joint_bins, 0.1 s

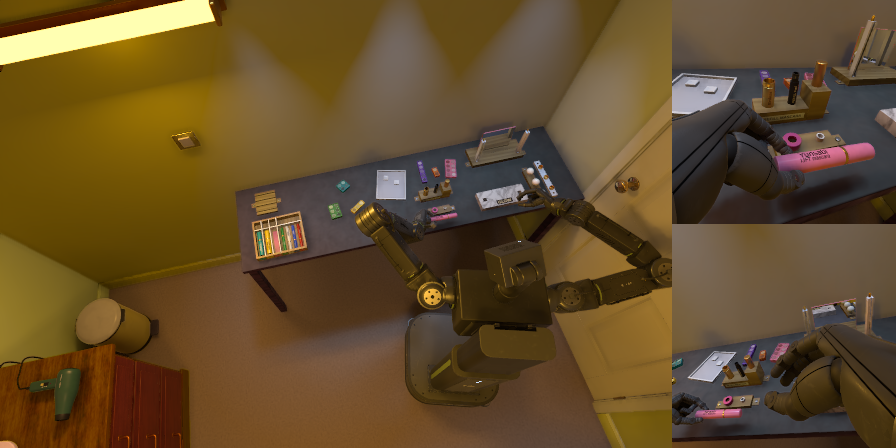R joints 102 79 -90 132 89 -35 78, 450 -141 267, 0 82 -58, 100 0 0, 14, tips 13 26 104, 20 52 105, 5 52 106, -9 33 56, -18 33 50. L joints -54 138 14 131 158 41 16, 476 153 61, 21 -69 -69, -96 -29 0, 8, tips 13 -24 104, 13 -51 106, 5 -37 54, -8 -34 48, -18 -33 44. Torso joints 621. Base. Camera -332 388 1586, 45 11 -89, 7 -99 -8

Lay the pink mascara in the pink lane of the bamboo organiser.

128 128 128 128 128 128 128 44 128 128 128 128 128 128 128 128 128 128 128 128 128 128 128 139 118 114 131 125 128 126 0 128 128 128 128 128 128 128 128 127 127 127 127 128 127 127 128 128 128 128
